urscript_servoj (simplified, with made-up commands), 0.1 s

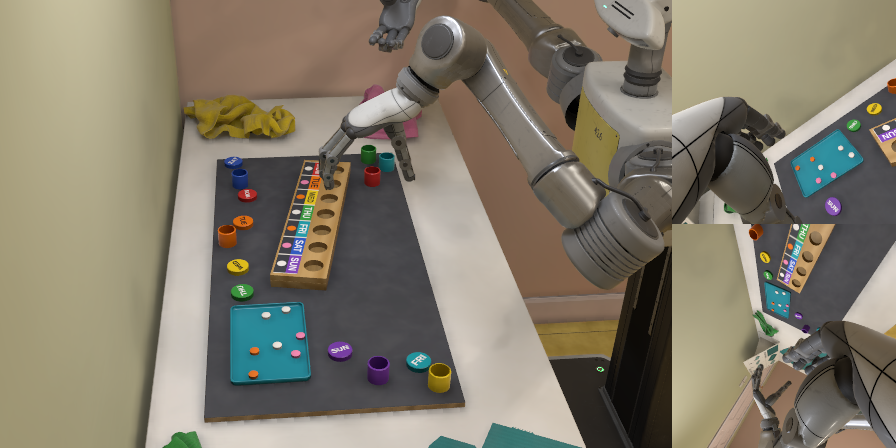R joints 87 93 -66 119 -17 28 -51, 526 -126 437, 33 84 43, 14 40 -90, 104, tips 9 -10 133, 25 112 135, 7 113 135, -11 113 131. L joints 87 78 -42 114 87 -97 55, 597 312 335, 0 0 -100, -100 0 0, 104, tips 9 10 133, 25 -112 135, 7 -113 135, -11 -113 131. Torso joints 553. Base. Camera 748 1506 1015, -7 -84 -54, -100 8 0
right: servoj([1.5106, 1.6245, -1.1542, 2.0814, -0.3014, 0.4829, -0.8963])
right: rq_move(0)
right: set_thumb([0.009, -0.010, 0.133])
right: set_index([0.025, 0.112, 0.135])
right: set_middle([0.007, 0.113, 0.135])
right: set_ring([-0.011, 0.113, 0.131])
left: servoj([1.5099, 1.3689, -0.7245, 1.9833, 1.5105, -1.6957, 0.9572])
left: rq_move(0)
left: set_thumb([0.009, 0.010, 0.133])
left: set_index([0.025, -0.112, 0.135])
left: set_middle([0.007, -0.113, 0.135])
left: set_ring([-0.011, -0.113, 0.131])
set_torso([0.553])
set_base([0.000, 0.000, 0.0000])

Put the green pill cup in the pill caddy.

right: servoj([1.4728, 1.6011, -1.1695, 2.1600, 0.0105, 0.1375, -0.5417])
left: servoj([1.5090, 1.3690, -0.7249, 1.9829, 1.5098, -1.6949, 0.9565])
set_base([0.000, 0.000, 0.0001])
